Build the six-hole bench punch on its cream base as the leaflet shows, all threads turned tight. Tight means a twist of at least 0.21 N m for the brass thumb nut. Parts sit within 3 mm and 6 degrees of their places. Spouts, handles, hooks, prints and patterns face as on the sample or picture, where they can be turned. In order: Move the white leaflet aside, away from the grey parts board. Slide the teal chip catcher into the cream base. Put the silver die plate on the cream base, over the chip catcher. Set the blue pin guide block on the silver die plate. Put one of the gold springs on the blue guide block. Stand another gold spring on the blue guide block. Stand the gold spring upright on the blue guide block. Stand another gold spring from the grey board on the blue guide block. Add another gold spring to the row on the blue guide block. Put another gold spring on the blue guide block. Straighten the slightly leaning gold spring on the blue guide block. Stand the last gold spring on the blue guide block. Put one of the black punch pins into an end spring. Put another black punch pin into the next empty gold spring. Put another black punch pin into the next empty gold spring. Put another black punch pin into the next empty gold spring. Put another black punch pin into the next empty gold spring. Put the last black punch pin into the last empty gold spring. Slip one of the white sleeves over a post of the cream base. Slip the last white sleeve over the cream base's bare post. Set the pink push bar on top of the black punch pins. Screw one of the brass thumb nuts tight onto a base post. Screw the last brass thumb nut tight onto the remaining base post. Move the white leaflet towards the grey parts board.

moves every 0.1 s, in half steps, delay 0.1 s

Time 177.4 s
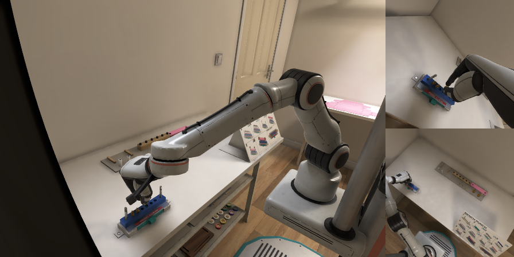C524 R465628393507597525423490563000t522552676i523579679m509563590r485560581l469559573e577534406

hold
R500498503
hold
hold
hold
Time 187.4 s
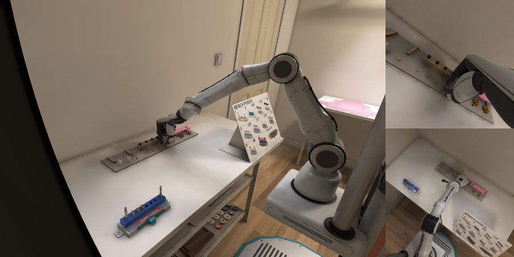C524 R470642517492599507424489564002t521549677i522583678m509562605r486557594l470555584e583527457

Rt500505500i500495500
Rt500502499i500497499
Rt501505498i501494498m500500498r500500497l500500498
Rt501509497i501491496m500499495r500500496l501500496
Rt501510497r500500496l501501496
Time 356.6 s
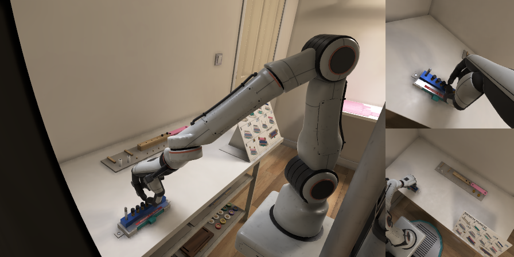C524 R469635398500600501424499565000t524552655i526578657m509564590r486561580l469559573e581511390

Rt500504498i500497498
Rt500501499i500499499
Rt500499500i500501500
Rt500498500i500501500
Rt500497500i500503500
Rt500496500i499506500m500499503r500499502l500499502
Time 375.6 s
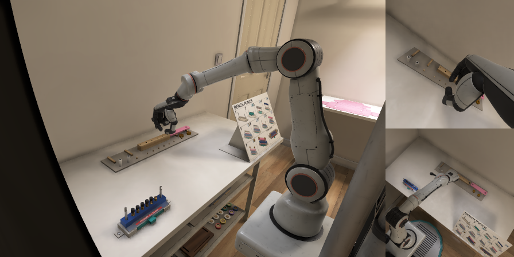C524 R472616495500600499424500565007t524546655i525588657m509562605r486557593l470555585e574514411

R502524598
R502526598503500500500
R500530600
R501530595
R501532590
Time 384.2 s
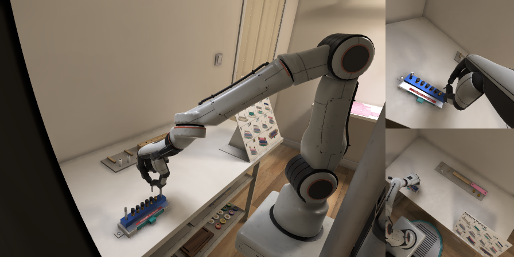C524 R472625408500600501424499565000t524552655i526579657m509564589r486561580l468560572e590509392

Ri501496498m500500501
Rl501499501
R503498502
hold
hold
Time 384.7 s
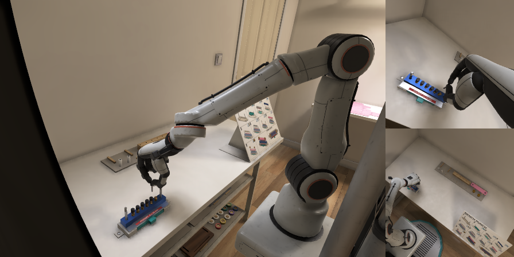C524 R472625408500600500424500565000t524552655i526579657m509564590r486561580l469559573e590509392

R502500501
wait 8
R508500496
R513504490
R517506488500500503500
R517508488
R513510493
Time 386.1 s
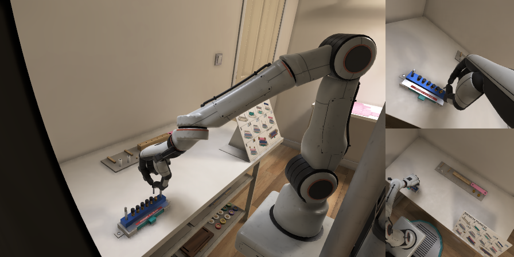C524 R474626406499600501424499565000t524552655i526579657m509564590r486561580l469559573e592509392

R505512497
R503516500
R500518500
R502518501
R502518501
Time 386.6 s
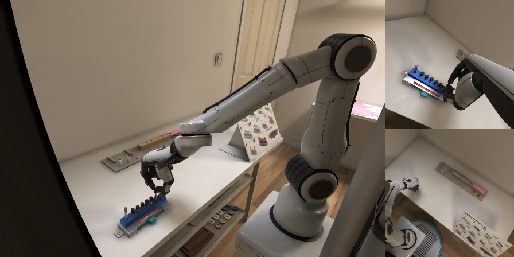C524 R475629405499600501424499565000t524552655i526579657m509564590r486561580l469559573e591509392

R502516501
R502514501
R502510501
R502508501
hold
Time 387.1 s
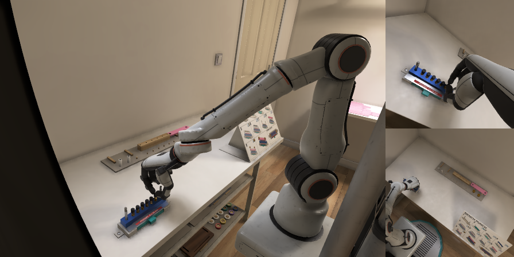C524 R475634405499600500424499565000t524552655i526579657m509564590r486561580l469559573e588510392

R502502501
hold
hold
hold
Rt500504498i500497498r500500501
Rt500501499i500499499r500499500
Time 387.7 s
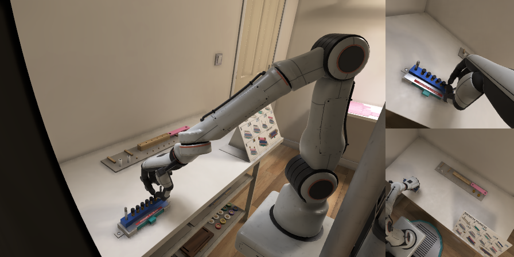C524 R475635405499600500424499565000t524552655i526579657m509564590r486561580l469559573e587510392

Rt500499500i500501500r500500499
Rt500498500r500500499
Rt500497500i500503500
Rt500494500i499507500m500498506r500498503l500499502
Ri499507500m500499508r500497509l501496504
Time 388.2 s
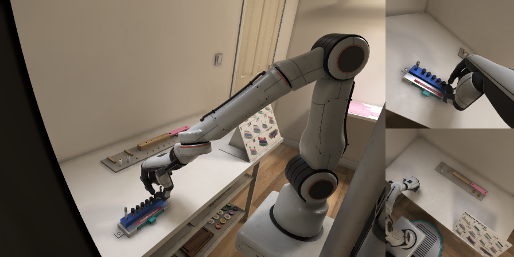C524 R475635405499600501424499565000t524551655i526580657m509564590r486561580l469559573e587510392

Rm500500508l501498507
Rm500500504r500499505l501499505
Rm500500503r500500503l501500503
Rm500500503r500500503l500500502
Ri500500499m500500503l500500502
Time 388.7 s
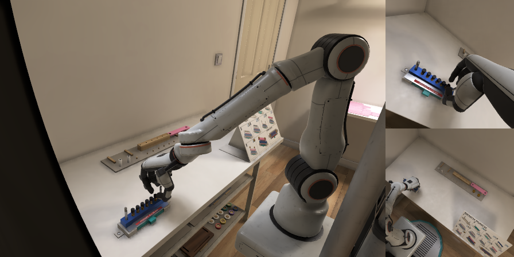C524 R475635405499600500424499565008t524546655i525587657m509563599r486557589l469556580e587510392

Rm500500503r500500503l500500503
Rm500500503r500500503
Rm500500503l501500502
R503498500
R503492500m500499502l501500501
R502484501
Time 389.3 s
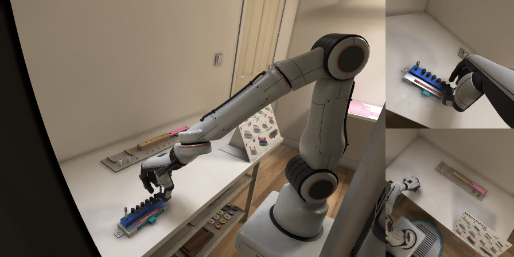C524 R475635405499600500424499565008t524546655i525587656m509562604r486557594l470556584e587510392

R502472501
R502462501
R502456501
R502460501
R502468501
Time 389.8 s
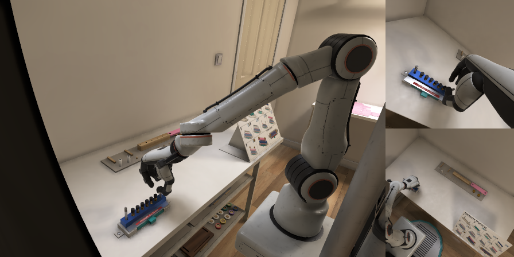C524 R475628405499600501424499565008t524546655i525587656m509561605r486557594l470556584e592509392

R502480501
hold
R502496501
hold
hold
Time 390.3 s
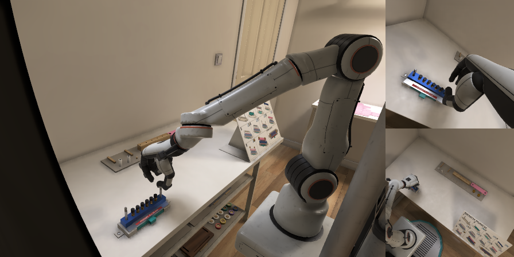C524 R475623405499600500424499565008t524546655i525587656m509561605r486557594l470556584e595509392

Ri500500501
Rt500496505i499505506m499500506
Rt500480517i498524519m498507531
Rt500457522i501545521m497538561
Rt499451515i504551512m498573563
Rt499461504i508533502m501572539
Rt498481498i508514498m503547512
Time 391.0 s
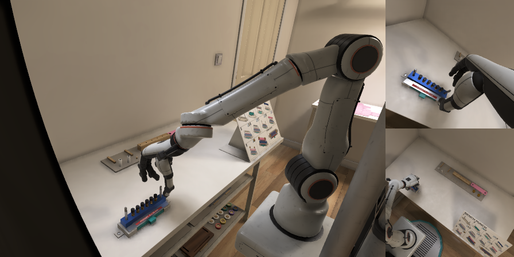C524 R475623405499600500424499565088t524506678i525634680m506596667r486557594l470556584e595509392

Rt498491498i506504499m503523500
hold
Rm500506499
Rt500499500
R499500502t500502501i500496501m500497500
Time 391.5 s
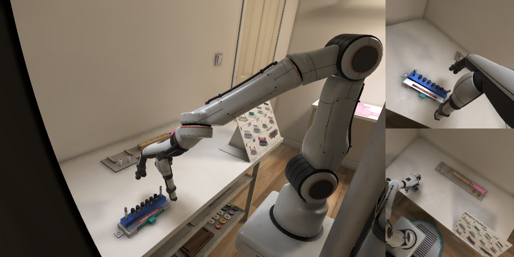C524 R475623405499600500424499565137t521485675i534648677m509649678r486557594l470556584e595509392

R492500504t500508501i500490501m500491500
R483500509t500512501i500487500m500488500
R473500515t500512501i500489500m500488500
R465502518t500512500i500490500m500488500
R463502521500500503500t500512500i500488500m500488500
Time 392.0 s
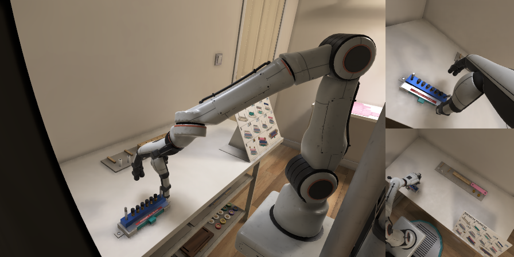C524 R471623407499600500424499565118t522496677i534634678m509637678r486557594l470556584e591509392

R461502523t500511500i500489500m500488500
R461502523t500512500i500489500m500488500
R463502524503500502500t500511500i500488500m500488500
R465502526t500510500i500489500m500488500
R465502528t500510500i500488500m500488500
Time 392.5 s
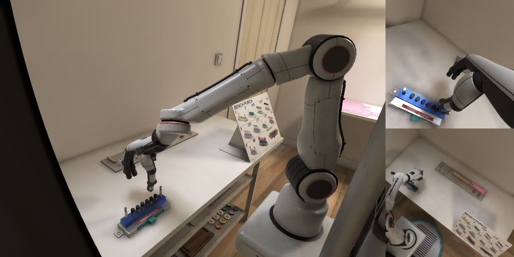C524 R459625413498600501424498565078t522516677i534614678m509616678r486557594l470556584e580511392

R465502531t500510500i500488500m500488500
R468500531t500509500i500487500m500488500
R470500532502500504500t500510500i500487500m500488500
R471502533t500510500i500487500m500488500
R473502535t500510500i500494500m500489500
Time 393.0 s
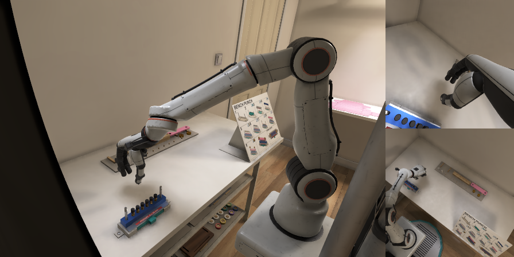C524 R450626422498600502424497565044t522530677i534595678m509596678r486557594l470556584e571513394

R476502537t500511500i500494500m500495500
R479500540t500507500i500498500m500499500
R482500542503500502500t500503499i499495499m500497499r500500499l500500499
R483500540t500501500i500499500m500498500r500499500l500500501
R482502542t500501500i500499500m500499500l500500501
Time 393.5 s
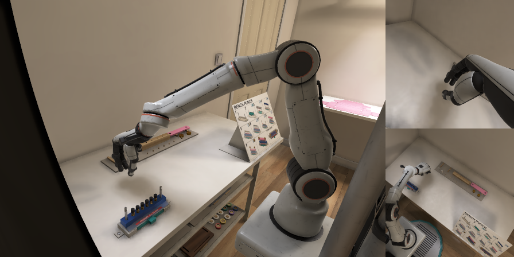C524 R444626431497600502424496565025t522542677i534587678m509589678r486557594l470556584e564515397

R483502540500500503500t500507499i500498499m500499499r500500498l500500499
R485502542t500502500i500501500m501500500r499500500l501500500
R484500543502500504500t500503500i500499500m500499500
R482500542t500505498i500498499m500497499r500501498l500500498
R482502542t500501500i500501500m499500500r500501500l500500501
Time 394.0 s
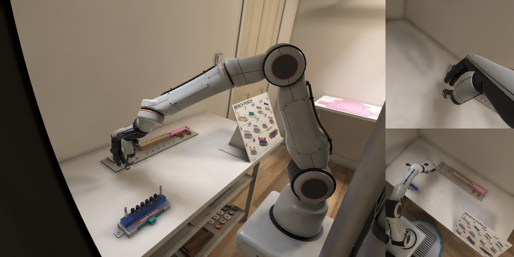C524 R438628442496600503424495564020t522545676i534586678m509587678r486557594l470556585e559518401

R482502542r500500501l500500501
R482500542503502502500m500502501l500500501
R482500542
R484500543
R483502540
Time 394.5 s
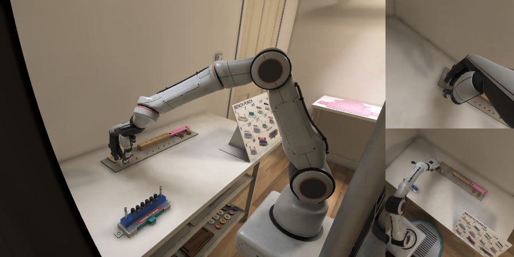C524 R432629455495600504424493565020t522546676i534587678m509587678r486557594l469556585e553521406

R483502540
R485500539503500502500
R488500531
R491498524
R496498512
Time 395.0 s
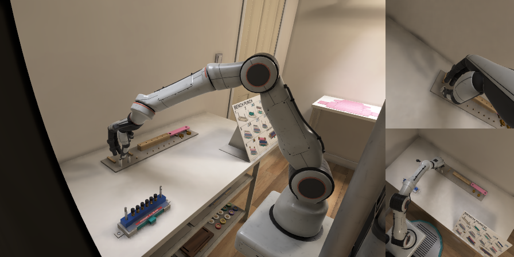C524 R427630464495600505424493565020t522546676i534587678m509587678r486557594l469556585e548525410

R499496504
hold
hold
hold
hold
R503496500
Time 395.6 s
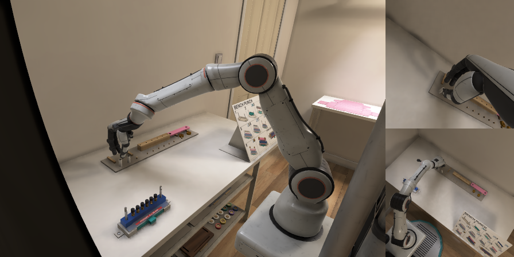C524 R427630465494600505424492565020t522546676i534587678m509587678r486557594l469556585e547526411

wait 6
R503508500499498502500
R504518498
R504532498
R503536500
R503534500
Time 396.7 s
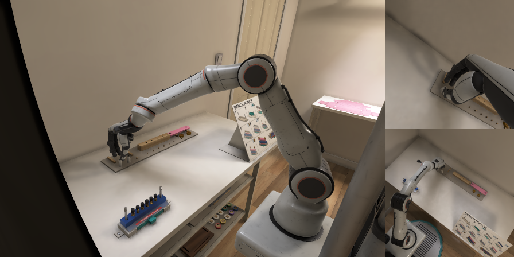C524 R427634465493600505424492564020t522546676i534587678m509587678r486557594l469556585e546527411

R502522501
R503510500
hold
hold
hold
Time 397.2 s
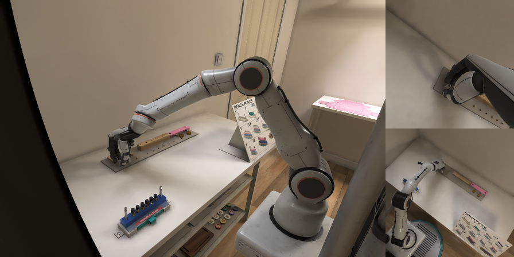C524 R427639465494600505424492564020t522546676i534587678m509587678r486557594l469556585e544528412

Rt500502500i500497500m500498500
Rt500505500i500495500m500495500
Ri500495500
Rt500504500i500495500m500495500
Rt500504500i500495500m500495500
Ri500495500m500495500
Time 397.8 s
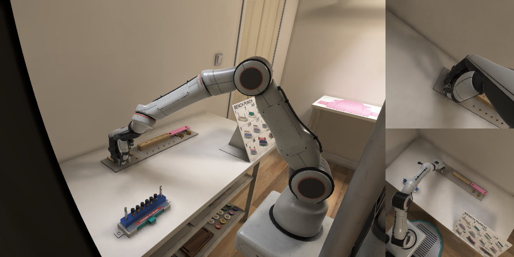C524 R427639465494600505424492564010t522551676i534582678m509582678r486557594l469556585e544528412

Rt499499500i500495500m500499500
Ri500494500m500501500
Rt500505499i499499499m500497499r500500499
Rt501510497i499498498m500495498r500500496l501501497
Rl501501496
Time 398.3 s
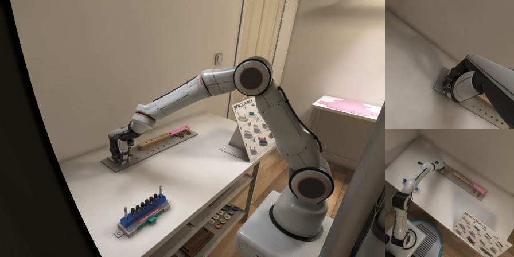C524 R427639465493600505424492564005t521551677i534575678m509580678r486557594l469556585e544528412

Rt500508498i499497499r500500496
Rm499495498r500500496l501501496
Rr500500496
Rr500501496l501501497
R502496501r500501496l500501497
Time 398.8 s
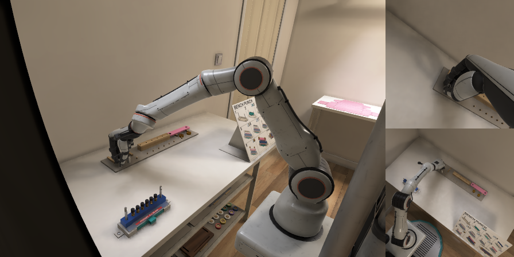C524 R427639465494600505424492564003t522553677i533576678m508579678r486557587l470557579e544528412

R502490501
R503482500t499507498r500501496l500501497
R504468498
R506460492r500501497l500501497
R512458471r499502498
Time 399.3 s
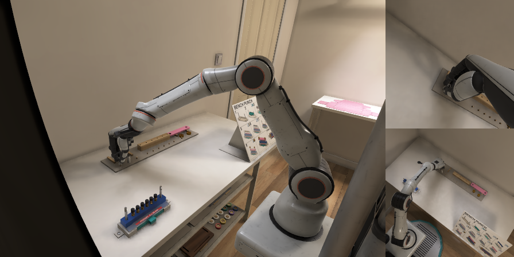C524 R427636465493600505424492564003t522553677i533576678m508579678r486558582l469559574e546527412

R519464446
R527468424
R532474411t499508497m500494497r500502499
R537476404t499510497i499496498
R536478403
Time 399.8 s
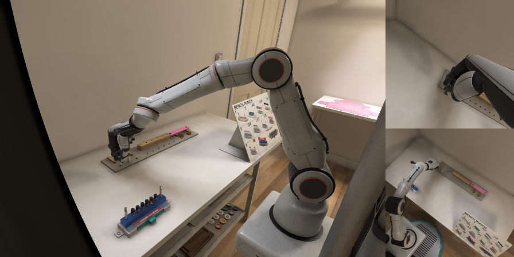C524 R432627450493600505424491564003t522553676i533576678m508579678r486560580l469560572e555520404

R534478405
R536478403t499510497
R536478403
R536478403
R536476403
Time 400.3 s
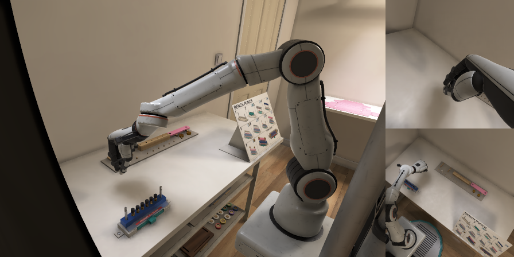C524 R440622426492600506424490564003t521554676i533576677m509579678r486561579l469560572e567514395

R536476403
R536478403
R534478405
R533478409
R530482417
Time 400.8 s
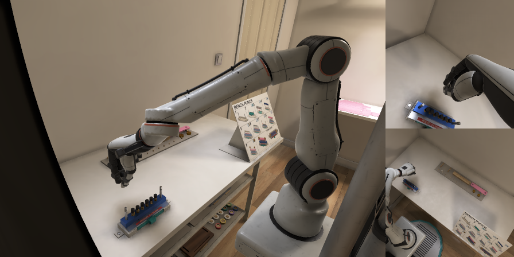C524 R449616400492600506424490564003t521554676i533576677m509579678r486561579l469560572e577511390

R524494430
R518508451
R511516473t498510496i500497499
R507518488
R501512498
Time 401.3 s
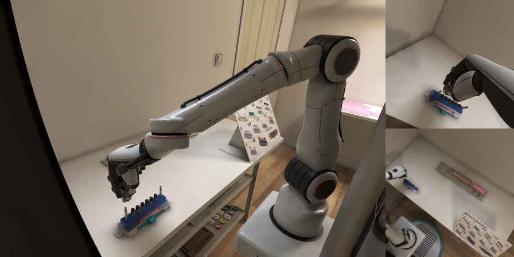C524 R456614382493600506424491564003t521554676i533576677m509579678r486561579l469560572e579511387

R502504501t498508498i499498500
hold
hold
hold
hold
